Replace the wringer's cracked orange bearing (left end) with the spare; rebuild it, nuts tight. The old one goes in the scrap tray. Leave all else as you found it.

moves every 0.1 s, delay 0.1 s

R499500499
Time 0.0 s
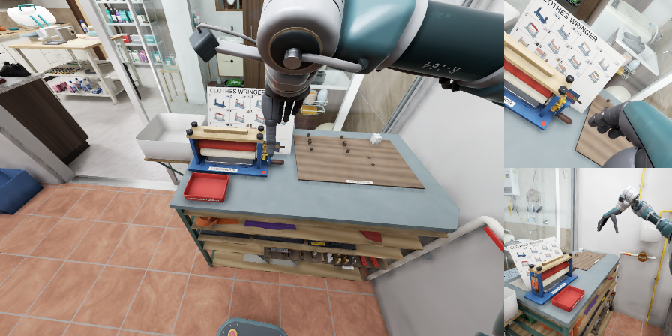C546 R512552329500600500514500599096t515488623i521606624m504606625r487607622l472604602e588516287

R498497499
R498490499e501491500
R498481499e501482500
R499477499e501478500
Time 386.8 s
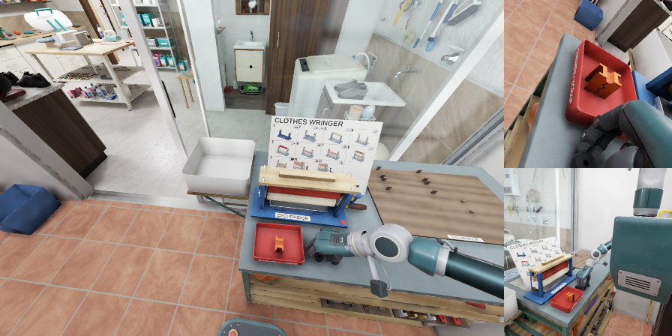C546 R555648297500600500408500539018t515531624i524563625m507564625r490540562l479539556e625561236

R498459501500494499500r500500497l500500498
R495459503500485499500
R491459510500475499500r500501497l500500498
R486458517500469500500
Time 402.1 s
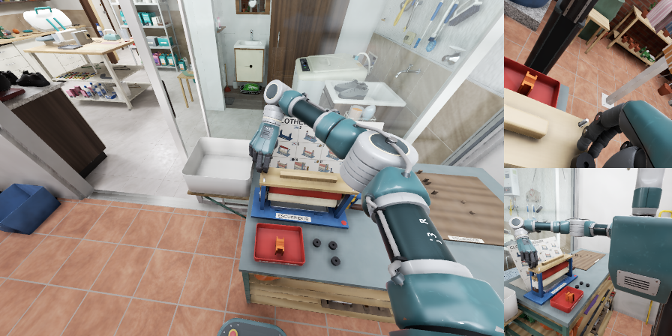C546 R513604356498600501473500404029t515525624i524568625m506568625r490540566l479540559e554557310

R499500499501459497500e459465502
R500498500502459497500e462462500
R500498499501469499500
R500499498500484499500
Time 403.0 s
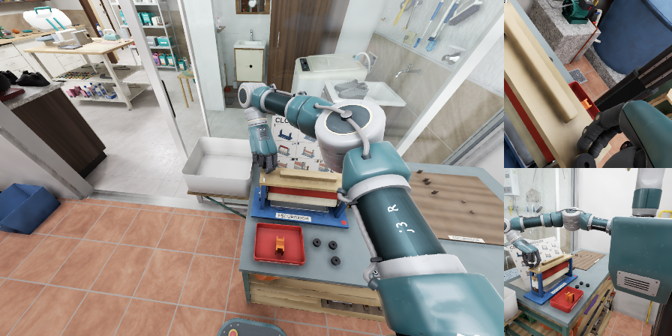C546 R513604357501600501530500405029t515525624i524569625m506568625r490540566l479540559e541544310

R500500499500502501500
R500500499500504500500t500499500i500497501m500496501
R500499498500507500500i500497501m500496501
R500499498500512500500i500496500m500501500
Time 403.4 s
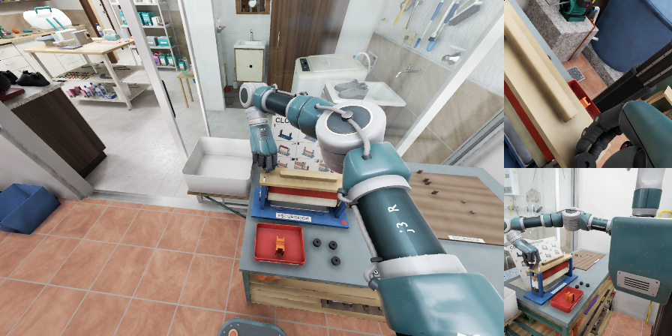C546 R513604357500600500526500403022t515527624i524565625m506564626r490540566l479540559e541544311

R500500498500521500500i500494500
R499500499500530500500i500494500e515511501
R499500499500542500500t500502500i499499500m500498500
R500500499500550501500t501508498i499498498m500494498r500500499l500500499
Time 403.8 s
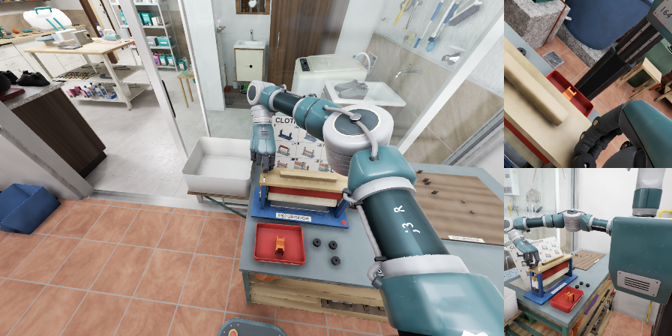C546 R513604357500600501492501400022t515526624i525561626m506566625r490540566l479540559e549547311

R499499499500555501500t501513497i498495498m499492498r500500497l500500497
R499499500499556501500t501513497i499494498m499491497
R499498500499556501500r500500497e556494481
R499498500500556501500t500510497i498493497r500500497l501501498
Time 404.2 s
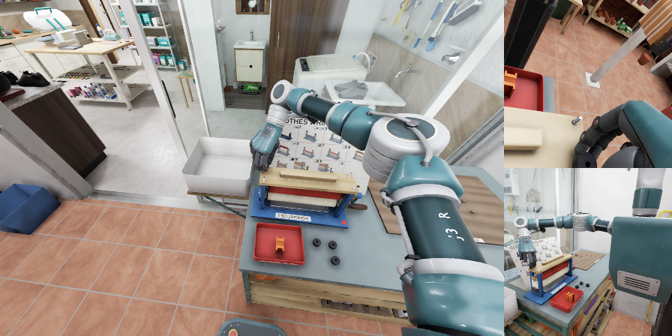C546 R513604357500600500425500434017t516531624i524561626m506565626r490540563l479540557e571547306

R499498500501556500500m500491496l501501498
R499498501501555501500r500500497l501501498e540480475
R499498501501553501500m500491497r500500497l500500498
R500498501501551501500e514458480
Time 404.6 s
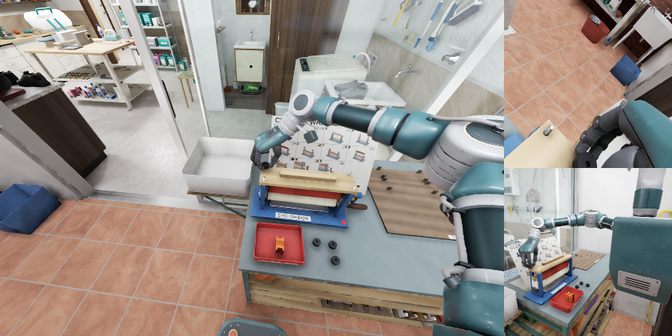C546 R513605357500600500400500507017t516531624i524561625m506565625r490540560l479541554e588539296

R499498501501546500500t498510497r500501497l500500498
R499498501501541500500e477438489
R499499501500538500500
R501499501500532500500m500493497r500501499l500501499e446438493
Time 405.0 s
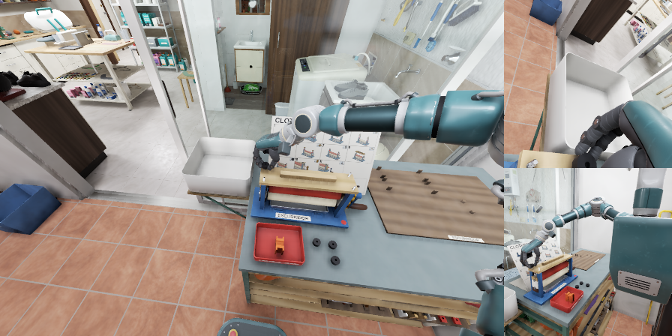C546 R512605357499600500424500565017t516530624i523561625m506564625r490541557l479541552e580514291

R502499500500523499500e459461495
R502499499500518499500e479483497
R502499500500517499500t499512497i499495499r499501499e489492499
R502499499500517499500e493496500
